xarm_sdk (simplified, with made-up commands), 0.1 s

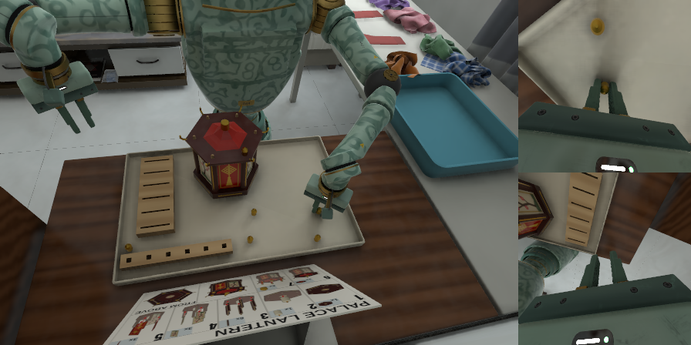R 449 -419 267, 0 1 -100, 49 -87 0, 20. L 616 134 19, 0 2 -100, -65 -76 -1, 15. Base. Camera 954 -164 721, -57 17 -80, 20 98 7
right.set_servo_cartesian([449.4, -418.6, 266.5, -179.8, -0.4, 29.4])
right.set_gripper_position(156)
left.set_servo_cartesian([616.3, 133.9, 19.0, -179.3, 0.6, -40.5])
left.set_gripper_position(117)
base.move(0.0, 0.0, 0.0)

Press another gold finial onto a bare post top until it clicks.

right.set_servo_cartesian([449.3, -418.5, 266.5, -179.8, -0.3, 29.4])
left.set_servo_cartesian([616.1, 133.9, 18.8, -179.3, 0.6, -40.6])
left.set_gripper_position(0)
base.move(0.0, 0.2, 0.0)
